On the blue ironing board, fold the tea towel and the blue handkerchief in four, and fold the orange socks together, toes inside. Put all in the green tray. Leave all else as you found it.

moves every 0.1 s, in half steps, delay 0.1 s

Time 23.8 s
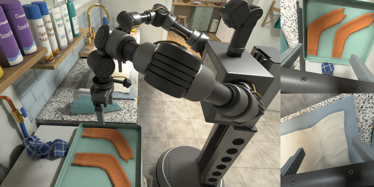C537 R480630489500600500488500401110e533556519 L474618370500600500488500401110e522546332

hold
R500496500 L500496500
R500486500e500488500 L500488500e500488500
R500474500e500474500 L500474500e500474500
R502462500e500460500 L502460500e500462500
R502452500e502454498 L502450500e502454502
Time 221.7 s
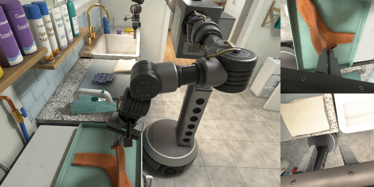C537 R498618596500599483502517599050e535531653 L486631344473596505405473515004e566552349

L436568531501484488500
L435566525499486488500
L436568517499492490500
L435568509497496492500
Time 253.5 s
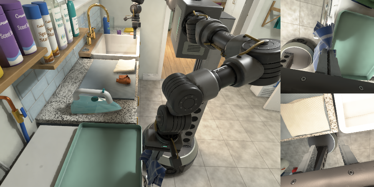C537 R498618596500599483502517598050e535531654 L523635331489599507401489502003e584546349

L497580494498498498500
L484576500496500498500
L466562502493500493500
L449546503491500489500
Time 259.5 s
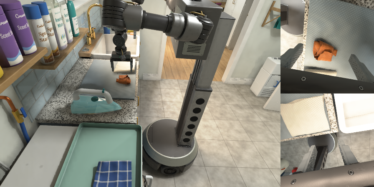C537 R498618596500599483502517599050e535531653 L480636489502600508400502501107e480539427

L499514526
hold
hold
hold
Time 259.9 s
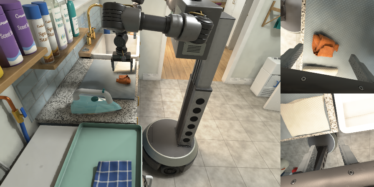C537 R498618596500599483502517599050e535531653 L480639494501599510400501501107e478543432

L500518518496500502500
L500540536492498501500
L501558550488498501500
L501564550488500501500e498542590
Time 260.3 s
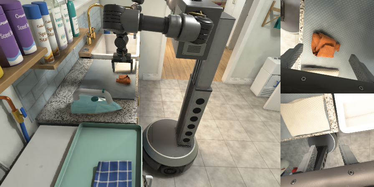C537 R498618596500599483502517599050e535531653 L480644498501600507400501501107e478545438

L500564538490500501500e500540574
L500558520494500501500
L501556506498500502500
L502554500
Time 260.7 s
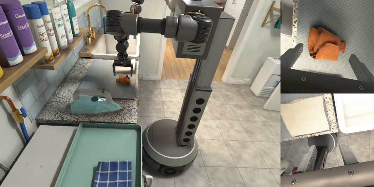C537 R498618597500599483502517598050e535531653 L480657505500600500400500501107e478554453

L500552500
L500546500
L500528500
L500510500
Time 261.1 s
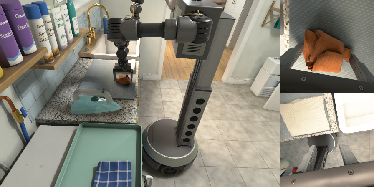C537 R498618596500599483502517599050e535531653 L480667505500600500400500501107e478562455

hold
hold
L500500500500500500460
L500500500500500500460
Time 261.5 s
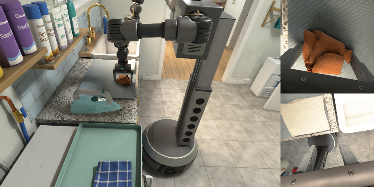C537 R498618596500599483502517599050e535531653 L480667505500600500400500501107e478563455

L500500500500500500460
L500500500500500500490
L500500498500500500490
L500500498500500500490
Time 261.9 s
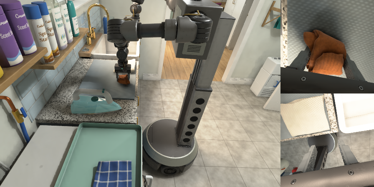C537 R498618596500599483502517599050e535531653 L480667505500600500400500501076e478563455

L500500500500500500490
L500498500500500500490
L502498500500500500490
L500500500500500500490
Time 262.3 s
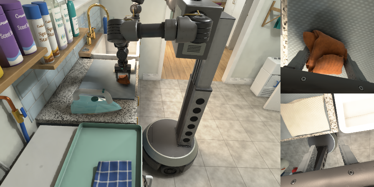C537 R498618596500599483502517599050e535531653 L480667505500600500400500501074e478563455

L500500500500500500490
L500500500500500500490
L500500500500500500490
L500500500500500500490
